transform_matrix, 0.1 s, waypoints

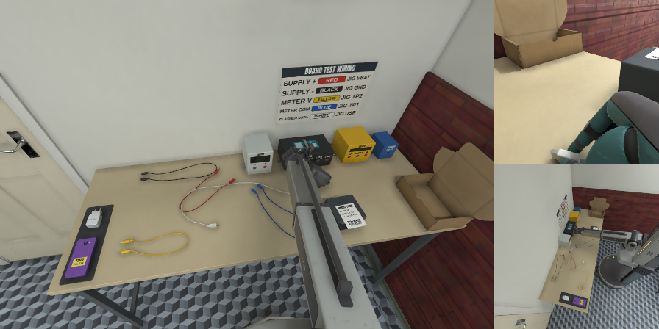R 745 -204 15, 40 -51 -77, -78 -62 1, 0, tips 16 39 122, 16 58 121, 7 32 73, -8 28 66, -17 31 57. Base. Head 0 46. Camera 35 171 849, 69 0 -72, 0 -100 0
matrix: 0.480 -0.782 0.397 0.745 -0.597 -0.623 -0.506 -0.204 0.643 0.006 -0.766 0.015; gripper: 0.000; thumb: 0.016 0.039 0.122; index: 0.016 0.058 0.121; middle: 0.007 0.032 0.073; ring: -0.008 0.028 0.066; little: -0.017 0.031 0.057
base: 0.000 0.000 0.000
head: 0.000 0.804

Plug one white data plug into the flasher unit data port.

matrix: 0.488 -0.775 0.401 0.745 -0.591 -0.632 -0.501 -0.204 0.642 0.007 -0.767 0.021; thumb: 0.017 0.050 0.118; index: 0.018 0.047 0.118; middle: 0.007 0.032 0.071; ring: -0.008 0.028 0.064; little: -0.017 0.031 0.058
base: 0.000 -0.001 0.000
head: -0.002 0.804
